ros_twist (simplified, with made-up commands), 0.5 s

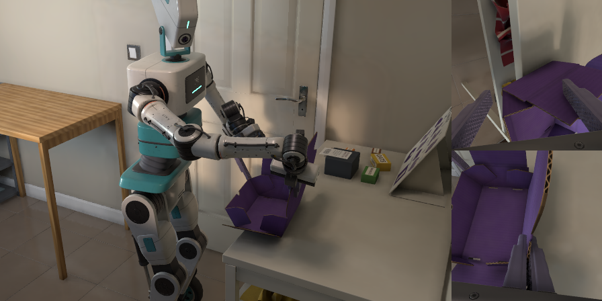R 571 -307 1001, -7 60 -80, 99 -8 -14, 3. L 410 -40 925, 57 -33 -76, 79 -5 61, 110. Base. Camera 758 -1633 1694, -27 88 -39, 96 29 0

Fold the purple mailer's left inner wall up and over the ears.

right_twist: {linear: {x: 0.000, y: 0.000, z: 0.000}, angular: {x: 0.00, y: 0.00, z: 0.00}}
right_gripper: {position: 0.000}
left_twist: {linear: {x: -0.006, y: -0.052, z: 0.004}, angular: {x: -0.03, y: 0.05, z: 0.49}}
left_gripper: {position: 0.110}
cmd_vel: {linear: {x: 0.000, y: 0.000}, angular: {z: 0.000}}
